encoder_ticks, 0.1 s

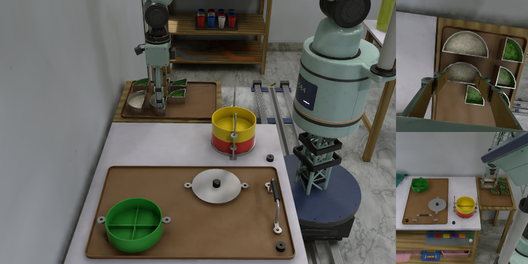R joints 13 44 116 0 20 12, 701 -156 48, 0 0 -100, -42 -91 0, 90. Torso joints 149. Base. Camera 1088 1148 867, -31 -75 -59, -92 38 0
2197,2550,3363,2046,2280,2184,90,149,0,0,2048

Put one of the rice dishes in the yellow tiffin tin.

2197,2544,3364,2046,2286,2184,90,149,0,0,2048
